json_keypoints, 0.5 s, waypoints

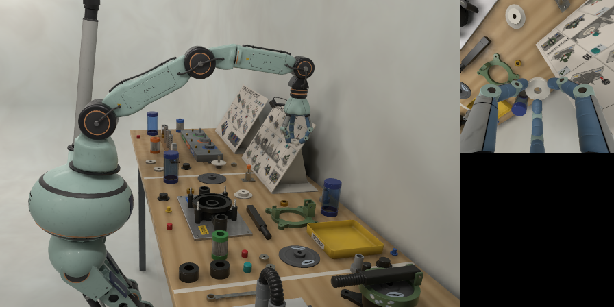R 639 -100 224, -1 0 -100, 95 33 -1, 38, tips 0 -26 147, 24 14 146, -24 14 146. Base. Camera -51 -1495 641, 30 91 -30, 95 -29 5
{"arm": {"points": [640.2, -99.4, 344.0, 611.7, -109.2, 224.3, 666.7, -90.2, 223.8], "thumb": [0.0, -25.9, 146.6], "index": [24.1, 13.8, 146.3], "middle": [-23.8, 14.0, 146.4]}, "base": [0.0, 0.0, 0.000]}

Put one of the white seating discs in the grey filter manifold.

{"arm": {"points": [639.9, -98.4, 344.0, 618.5, -105.9, 224.2, 659.3, -91.8, 223.8], "thumb": [0.0, -20.8, 145.0], "index": [17.3, 10.0, 144.2], "middle": [-17.1, 10.1, 144.3]}, "base": [-4.2, 50.9, 0.054]}
